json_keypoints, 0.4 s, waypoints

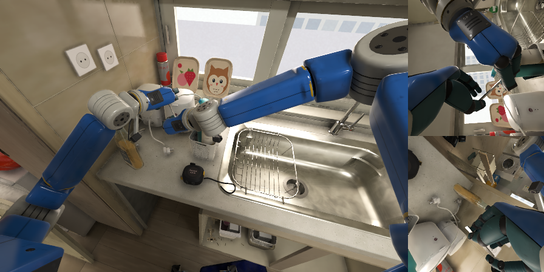R 597 120 1218, 90 14 -40, -28 92 -29, 0, tips 15 39 124, 20 51 125, 4 53 125. L 629 149 1282, 83 8 -55, -28 91 -30, 18, tips 15 -30 124, 21 -63 126, 4 -64 126. Base. Head 0 45. Camera 137 23 1595, 71 -1 -71, 0 -100 1
{"right": {"points": [488.2, 103.0, 1266.1, 599.4, 110.9, 1220.6, 593.9, 129.2, 1214.8], "thumb": [14.9, 39.2, 123.6], "index": [20.5, 51.3, 125.2], "middle": [4.1, 52.8, 125.2]}, "left": {"points": [529.3, 139.2, 1347.3, 623.8, 166.0, 1275.8, 634.6, 131.3, 1287.2], "thumb": [14.9, -30.3, 124.2], "index": [21.3, -63.2, 125.7], "middle": [4.4, -63.7, 125.6]}, "base": [0.0, 0.0, 0.000], "head": [0.000, 0.784]}

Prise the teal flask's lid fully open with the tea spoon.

{"right": {"points": [488.1, 103.0, 1266.0, 599.3, 110.9, 1220.6, 593.8, 129.2, 1214.7], "thumb": [17.4, 57.6, 115.6], "index": [20.5, 41.1, 121.3], "middle": [4.2, 45.8, 121.3]}, "left": {"points": [531.8, 139.8, 1346.0, 626.2, 166.8, 1274.2, 637.1, 131.6, 1285.8], "thumb": [14.8, -29.8, 124.3], "middle": [4.5, -62.9, 125.3]}, "base": [0.1, 0.1, 0.000]}
